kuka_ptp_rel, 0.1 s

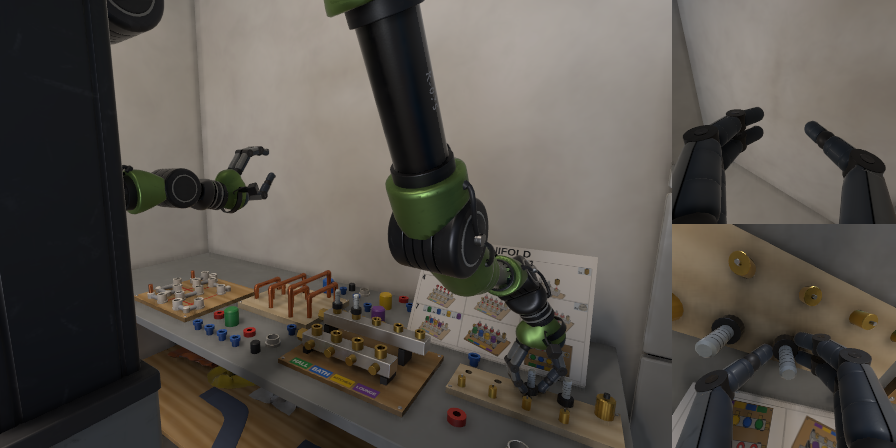R joints 9 21 53 -36 -55 -110, 586 -351 33, -3 5 -100, -46 89 6, 23, tips 0 -21 146, 12 19 147, -12 19 147. L joints 0 -50 142 2 -15 -2, 395 221 479, 89 0 47, 47 0 -89, 44, tips 0 31 145, 12 -30 147, -12 -30 147. Torso joints 840. Base. Camera -195 -395 481, 81 56 -17, 57 -82 0

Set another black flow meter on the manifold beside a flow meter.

R: PTP_REL {A1 0.00, A2 0.11, A3 -0.20, A4 -0.03, A5 0.05, A6 0.05}
R: GRIP(5.2)
R: SET_thumb({thumb_x 0.0, thumb_y 11.9, thumb_z -3.9})
R: SET_index({index_x 0.0, index_y -7.9, index_z -2.0})
R: SET_middle({middle_x 0.0, middle_y -8.9, middle_z -2.9})
L: PTP_REL {A1 -0.03, A2 0.10, A3 -0.03, A4 -0.09, A5 -0.10, A6 0.09}
L: GRIP(44.5)
